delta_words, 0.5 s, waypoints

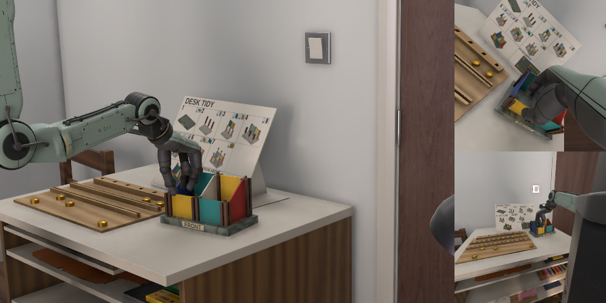R -137 478 1817, 5 100 5, 61 -7 79, 29, tips 19 32 148, 31 80 150, 8 80 150, -13 49 79. Base. Camera 581, -1 21 98, 100 4 0

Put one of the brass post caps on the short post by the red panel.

R left 60 up 34 away 31 tipnear 1 ccw 4 tipleft 1 open 1t500499500i500501500m500501500r500500500 B500500500
